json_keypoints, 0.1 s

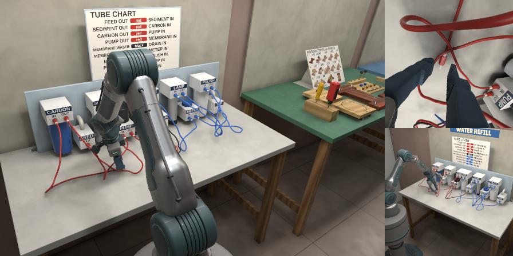R 628 65 56, 30 -18 -94, 95 2 30, 32. Base. Camera -420 190 796, 80 -35 -49, -37 -93 6
{"arm": {"points": [592.3, 86.9, 168.8, 603.2, 64.7, 48.5, 652.4, 65.7, 63.9]}, "base": [0.0, 0.0, 0.000]}

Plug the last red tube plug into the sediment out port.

{"arm": {"points": [594.4, 82.3, 173.4, 609.5, 59.5, 54.8, 648.2, 58.8, 66.9]}, "base": [0.1, 0.0, 0.000]}
